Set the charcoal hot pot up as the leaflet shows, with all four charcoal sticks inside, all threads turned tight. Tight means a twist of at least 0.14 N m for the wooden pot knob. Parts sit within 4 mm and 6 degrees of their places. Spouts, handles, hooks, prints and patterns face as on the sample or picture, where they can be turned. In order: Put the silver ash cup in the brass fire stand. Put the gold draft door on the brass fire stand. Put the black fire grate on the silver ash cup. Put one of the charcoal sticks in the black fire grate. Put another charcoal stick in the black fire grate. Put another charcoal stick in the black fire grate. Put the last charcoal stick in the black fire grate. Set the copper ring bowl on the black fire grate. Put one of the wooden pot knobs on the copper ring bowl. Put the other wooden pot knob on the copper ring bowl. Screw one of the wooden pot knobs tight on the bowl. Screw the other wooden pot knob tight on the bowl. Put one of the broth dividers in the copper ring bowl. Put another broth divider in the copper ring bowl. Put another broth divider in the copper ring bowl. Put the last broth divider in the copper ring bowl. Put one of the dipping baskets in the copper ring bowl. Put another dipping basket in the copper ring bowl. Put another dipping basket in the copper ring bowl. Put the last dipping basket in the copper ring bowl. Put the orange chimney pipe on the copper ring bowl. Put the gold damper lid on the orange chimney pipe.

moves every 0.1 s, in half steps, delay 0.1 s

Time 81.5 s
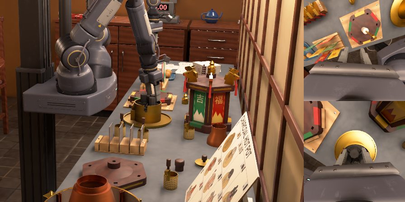C515 R506627731517598513561500421046e478502688 L501588815500600500448500415037e432491814

R503432492
R508428486
R522442469
R540462450
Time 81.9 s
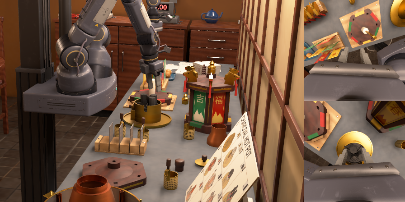C515 R507617730517598513561500421046e471498678 L501588815500600500448500415037e432491814

R555478426
R569482412e500516432
R574486403e502520433
R579490397500498500500e506524441
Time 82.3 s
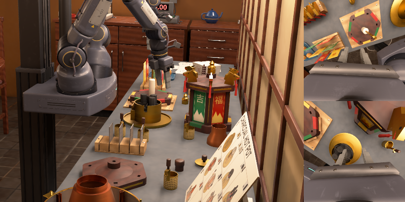C515 R518609716517598513561500421046e469499665 L501588815500600500448500415037e432491814

R576498400
R580506398
R578520401500500500500
R577530403
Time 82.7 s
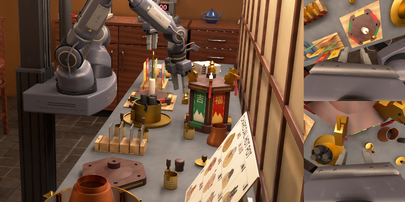C515 R535608695516598513562500422046e471505654 L501588815500600500448500415037e432491814

R576536400
R574534403
R577534403
R575532404
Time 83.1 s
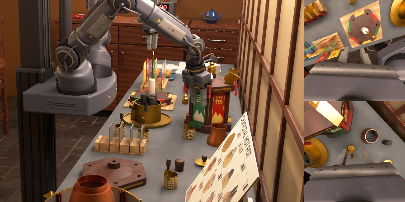C515 R551615675516598513562501422046e479516646 L501588815500600500448500415037e432491814

R574534406
R574532406
R566530417498498499500
R552524434
